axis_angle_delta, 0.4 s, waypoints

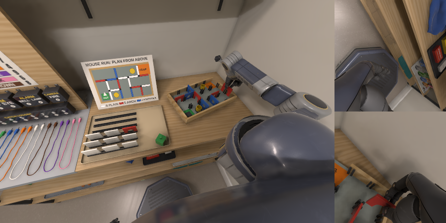R 443 -621 996, 0 0 -100, 6 -100 0, 4, tips 15 36 124, 24 55 125, 7 55 125, -10 40 64, -21 39 58. L 98 250 686, 6 -99 -14, -40 -15 90, 96, tips 15 12 123, 21 -106 124, 4 -106 125, -13 -107 122, -28 -104 102. Base. Head -25 52. Camera 99 -33 1466, 55 -26 -79, -42 -91 0

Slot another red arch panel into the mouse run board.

right position: -0.1 -0.1 -0.9; rotation: 0.30 0.28 0.91 0.5; gripper: 0.1; thumb: 0.0 0.2 -0.1; index: 0.0 -0.1 -0.1; middle: 0.0 -0.1 0.0; ring: 0.0 0.0 0.0; little: 0.0 0.0 0.0
left rotation: -1.00 0.06 0.00 0.1
base: 0.0 0.0 0.0
